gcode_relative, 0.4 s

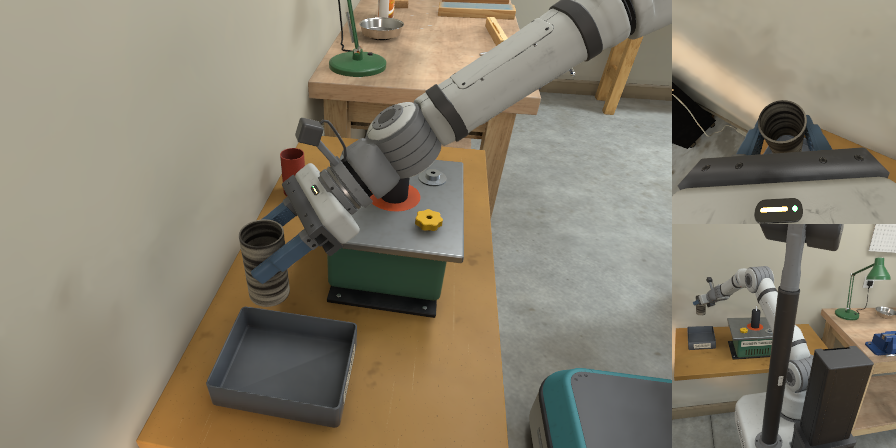R 851 283 240, 73 43 -53, 50 -86 0, 52. Camera 680 694 632, 14 -77 -62, -99 -17 -1

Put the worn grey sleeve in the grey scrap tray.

G91 G1 X10.6 Y20.2 Z-74.3 A0.1 B-0.2 C0.4 S48.8
